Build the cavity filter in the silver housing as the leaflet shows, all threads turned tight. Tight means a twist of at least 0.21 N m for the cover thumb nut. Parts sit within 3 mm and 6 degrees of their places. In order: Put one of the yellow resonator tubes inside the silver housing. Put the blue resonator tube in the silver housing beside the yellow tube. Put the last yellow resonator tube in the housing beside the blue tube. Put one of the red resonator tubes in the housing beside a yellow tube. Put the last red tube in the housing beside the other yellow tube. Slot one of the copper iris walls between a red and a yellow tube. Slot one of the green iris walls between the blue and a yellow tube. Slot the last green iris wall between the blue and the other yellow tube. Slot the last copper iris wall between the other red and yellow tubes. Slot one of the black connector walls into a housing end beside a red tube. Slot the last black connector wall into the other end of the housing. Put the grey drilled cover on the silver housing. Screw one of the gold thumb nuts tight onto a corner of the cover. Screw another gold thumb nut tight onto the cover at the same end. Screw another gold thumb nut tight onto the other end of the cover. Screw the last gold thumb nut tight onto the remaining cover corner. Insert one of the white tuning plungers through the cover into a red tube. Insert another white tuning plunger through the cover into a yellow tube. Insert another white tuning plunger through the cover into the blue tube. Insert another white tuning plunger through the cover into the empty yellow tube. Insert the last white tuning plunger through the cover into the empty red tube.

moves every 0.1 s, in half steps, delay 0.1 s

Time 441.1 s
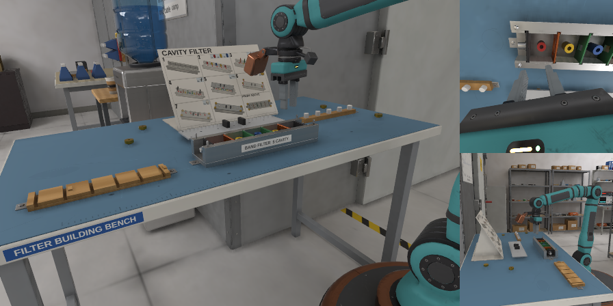C521 R541550473501600501433502426044

R478494514498378500500
R476496514498378500500
R474498514498378500500
R476498512500376500500
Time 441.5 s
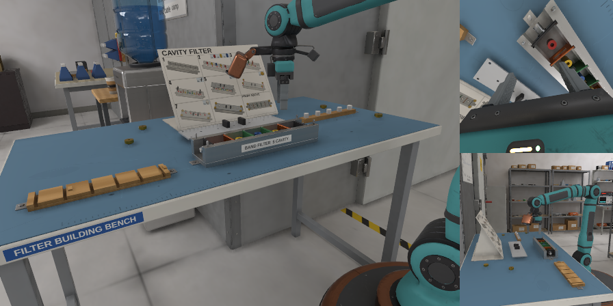C521 R537549476500600501504501400081

R476498512500376500500
R476498512500376500500
R476498512498378500500
R476500512498378500500
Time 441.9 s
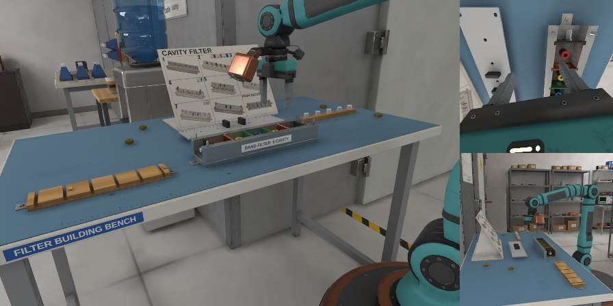C521 R532549479500600501573501432081

R476500512500378498500
R476500514500376498500
R476500514500388500500
R474502514500408500500
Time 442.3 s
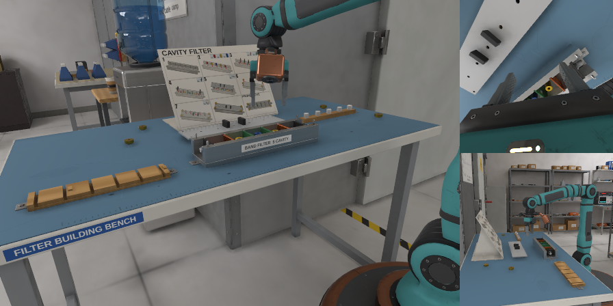C521 R527550481500600500600500503081

R459504523500438500500
R439506534500466500500
R420512545500488500500
R409514551
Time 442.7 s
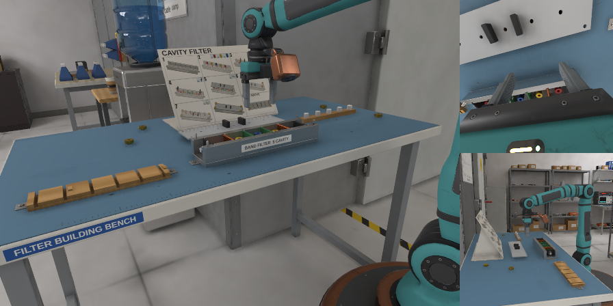C521 R520551485500600499588500547081

R414518546
R429524540
R453526526
R476526514
